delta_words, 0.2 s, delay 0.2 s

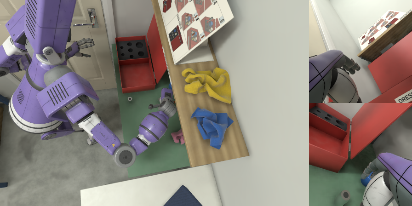R 157 1011 416, 2 99 11, 16 -11 98, 54, tips 15 -1 125, 15 92 126, 6 44 74, -10 40 66. L -294 1012 725, 87 38 32, -35 93 -13, 96, tips 15 12 123, 21 -106 124, 4 -106 125, -13 -107 122. Base. Camera 1113, 10 93 36, 99 -11 0

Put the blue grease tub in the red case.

R right 46 down 9 away 58 tipnear 3 ccw 1 close 24t501522500i501481500m500500498r500500498 L right 0t500500500i500500500m500500500 B500500500
